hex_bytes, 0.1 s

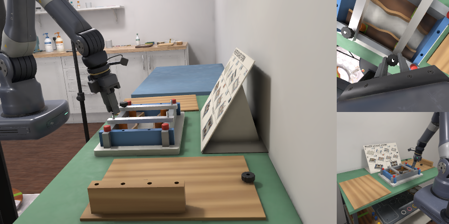R -200 262 965, 17 97 14, 64 0 -77, 29. Base. Camera 379, -2 28 96, 100 7 0

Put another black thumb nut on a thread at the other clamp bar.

7F18017F17FC8C8800FC9800800800
